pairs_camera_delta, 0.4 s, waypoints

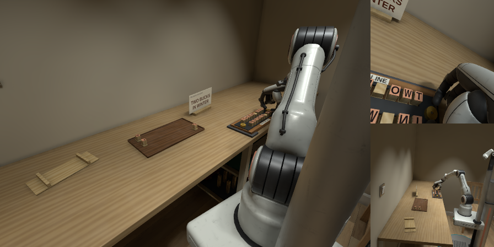R 486 -73 1085, 2 89 46, -35 -42 84, 16, tips 20 40 154, 25 92 155, 9 63 89, -15 60 80, -31 59 73. Base. Camera 1264, -2 -89 -46

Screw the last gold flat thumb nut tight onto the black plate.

position x=-1 y=-23 z=-22 rotation rx=+0.1 ry=+1.8 rz=+0.9 grip=+13 thumb thumb_x=+2 thumb_y=-9 thumb_z=+2 index index_x=-2 index_y=+10 index_z=+2 middle middle_x=-1 middle_y=-2 middle_z=+15 ring ring_x=+0 ring_y=-3 ring_z=+11 little little_x=+2 little_y=-3 little_z=+8 | base forward=+0 left=+0 turn_left=+0.0
